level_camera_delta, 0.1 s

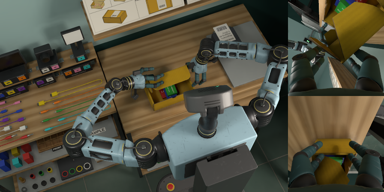R 119 1599 941, -24 97 -9, 36 0 -93, 63, tips 18 -40 131, 19 40 131, -19 40 131, -19 -40 131. L -58 1494 894, 82 38 44, -57 42 70, 62, tips 18 39 132, 19 -39 131, -19 -39 131, -19 39 131. Base. Camera 2504, -7 88 47, 100 8 0

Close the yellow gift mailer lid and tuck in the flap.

R499511500501500498501i500499500m500491500r500506501 L506515492515507507499t501500500i500501499m500501500r500500500
